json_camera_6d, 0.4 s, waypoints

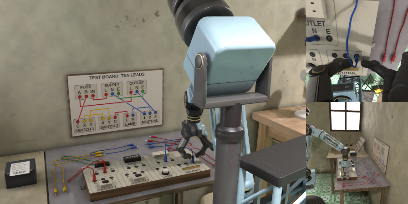R 189 258 1405, 2 97 24, 94 -10 34, 21, tips 0 -23 158, 30 124 157, 0 21 160, -30 124 157. Camera 1519, 0 -96 -27
{"arm": {"position": [0.189, 0.258, 1.405], "rotation": [-0.351, -0.215, 0.911, 0.936, -0.102, 0.337], "gripper": 0.021, "thumb": [0.000, -0.023, 0.158], "index": [0.030, 0.124, 0.157], "middle": [0.000, 0.021, 0.160], "ring": [-0.030, 0.124, 0.157]}}

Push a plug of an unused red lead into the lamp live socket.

{"arm": {"position": [0.192, 0.246, 1.394], "rotation": [-0.351, -0.214, 0.911, 0.936, -0.102, 0.337], "gripper": 0.045, "thumb": [0.000, -0.036, 0.158], "index": [0.030, 0.125, 0.157], "middle": [0.000, 0.034, 0.160], "ring": [-0.030, 0.125, 0.157]}}
